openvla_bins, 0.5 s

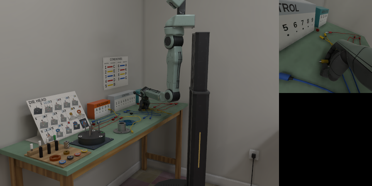R 15 167 2421, -31 90 30, 42 -16 89, 10, tips 22 36 129, 24 77 130, 8 52 90, -13 49 80. Base. Camera 586, 0 -98 -18

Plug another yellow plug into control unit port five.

128 128 128 128 128 128 2 128 132 129 129 121 128 128 128 128 128 128 128 128 128 128
